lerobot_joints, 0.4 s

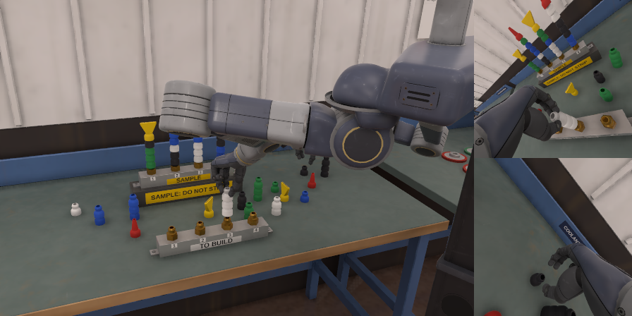R joints 68 49 -82 79 24 -53 29, 568 -412 918, 5 -12 -99, 96 -25 8, 38, tips 15 20 124, 24 73 125, 7 74 125, -10 40 66, -21 39 60. L joints 35 94 -116 113 36 -64 91, 482 114 1012, 10 9 -99, -99 13 -9, 12, tips 15 -32 124, 23 -59 125, 6 -59 125, -10 -43 56, -22 -42 51. Torso joints 686. Base. Camera -221 866 1555, 61 -68 -40, -74 -67 2
{"right_j1.pos": 68.2, "right_j2.pos": 49.4, "right_j3.pos": -81.6, "right_j4.pos": 78.8, "right_j5.pos": 24.1, "right_j6.pos": -53.3, "right_j7.pos": 29.1, "right_grip.pos": 40, "right_thumb_x.pos": 14.5, "right_thumb_y.pos": 20.1, "right_thumb_z.pos": 124.3, "right_index_x.pos": 24.1, "right_index_y.pos": 72.7, "right_index_z.pos": 125.4, "right_middle_x.pos": 6.8, "right_middle_y.pos": 73.5, "right_middle_z.pos": 125.3, "right_ring_x.pos": -9.6, "right_ring_y.pos": 40.2, "right_ring_z.pos": 66.5, "right_little_x.pos": -20.9, "right_little_y.pos": 38.8, "right_little_z.pos": 59.9, "left_j1.pos": 35.1, "left_j2.pos": 94.4, "left_j3.pos": -116.1, "left_j4.pos": 113.3, "left_j5.pos": 35.7, "left_j6.pos": -63.5, "left_j7.pos": 91.5, "left_grip.pos": 13, "left_thumb_x.pos": 15.2, "left_thumb_y.pos": -31.8, "left_thumb_z.pos": 123.8, "left_index_x.pos": 23.2, "left_index_y.pos": -59.0, "left_index_z.pos": 125.1, "left_middle_x.pos": 6.0, "left_middle_y.pos": -59.4, "left_middle_z.pos": 125.0, "left_ring_x.pos": -10.0, "left_ring_y.pos": -43.1, "left_ring_z.pos": 55.6, "left_little_x.pos": -21.8, "left_little_y.pos": -41.8, "left_little_z.pos": 50.8, "t1.pos": 685.9, "forward.pos": 0.0, "left.pos": 0.0, "turn_left.pos": 0.0}

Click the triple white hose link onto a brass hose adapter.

{"right_j1.pos": 68.3, "right_j2.pos": 49.4, "right_j3.pos": -81.6, "right_j4.pos": 78.8, "right_j5.pos": 24.1, "right_j6.pos": -53.3, "right_j7.pos": 29.1, "right_grip.pos": 39, "right_thumb_x.pos": 14.3, "right_thumb_y.pos": 20.2, "right_thumb_z.pos": 124.2, "right_index_x.pos": 24.2, "right_index_y.pos": 72.6, "right_index_z.pos": 125.4, "right_middle_x.pos": 6.8, "right_middle_y.pos": 73.1, "right_middle_z.pos": 125.3, "right_ring_x.pos": -9.6, "right_ring_y.pos": 40.3, "right_ring_z.pos": 66.4, "right_little_x.pos": -20.6, "right_little_y.pos": 38.7, "right_little_z.pos": 60.0, "left_j1.pos": 35.1, "left_j2.pos": 94.1, "left_j3.pos": -116.3, "left_j4.pos": 113.1, "left_j5.pos": 35.4, "left_j6.pos": -63.4, "left_j7.pos": 91.5, "left_grip.pos": 1, "left_thumb_x.pos": 17.1, "left_thumb_y.pos": -50.3, "left_thumb_z.pos": 117.7, "left_index_x.pos": 21.7, "left_index_y.pos": -50.0, "left_index_z.pos": 122.0, "left_middle_x.pos": 5.6, "left_middle_y.pos": -49.6, "left_middle_z.pos": 120.2, "left_ring_x.pos": -10.1, "left_ring_y.pos": -43.4, "left_ring_z.pos": 55.4, "left_little_x.pos": -21.4, "left_little_y.pos": -41.7, "left_little_z.pos": 50.8, "t1.pos": 685.9, "forward.pos": 0.0, "left.pos": 0.1, "turn_left.pos": 0.0}
